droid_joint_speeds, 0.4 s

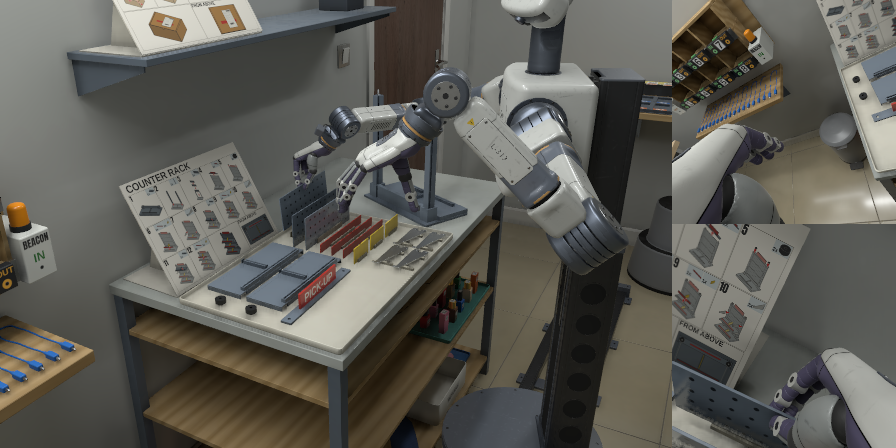R joints 64 40 -68 93 39 -69 78, 665 -177 142, 9 25 -96, 94 -34 0, 0, tips 14 40 123, 22 53 125, 5 53 124, -10 41 57, -22 41 52. L joints -35 73 79 111 87 -97 5, 363 533 383, 0 0 -100, -100 0 0, 96, tips 15 12 123, 21 -106 124, 4 -106 125, -13 -107 122, -28 -104 102. Torso joints 720. Base. Camera 252 1544 791, 17 -90 -40, -98 -17 -2

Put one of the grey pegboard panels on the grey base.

[0.01, 0.00, 0.01, 0.01, 0.01, -0.01, 0.00, 1.00, 0.000, 0.000, 0.000, 0.000, 0.000, 0.000, 0.000, 0.000, 0.000, 0.000, 0.006, -0.004, -0.002, 0.003, -0.003, 0.00, 0.00, 0.00, 0.00, 0.00, 0.00, 0.00, 0.00, 0.000, 0.000, 0.000, 0.000, 0.000, 0.000, 0.000, 0.000, 0.000, 0.000, 0.000, 0.000, 0.000, 0.000, 0.000, 0.000, 0.000, 0.000, 0.000]
